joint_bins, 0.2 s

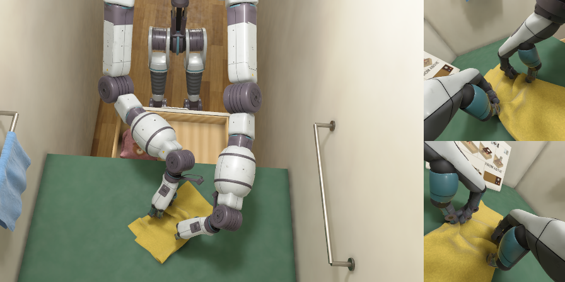R joints 37 9 -39 82 -11 -90 76, 737 -64 822, 4 2 -100, 75 -66 2, 38, tips 22 29 153, 30 88 155, 6 88 155. L joints 66 4 -43 25 77 -70 -70, 831 23 832, -13 -4 -99, -26 96 0, 0, tips 24 -50 152, 30 -69 155, 6 -65 152. Torso joints 570. Base. Camera 1227 -76 2385, -45 13 -88, 6 99 11

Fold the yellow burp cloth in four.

128 128 128 128 128 128 128 79 128 129 128 128 125 128 128 126 128 128 128 128 129 128 128 128 0 128 128 128 128 128 128 128 128 128 128 128 128 128
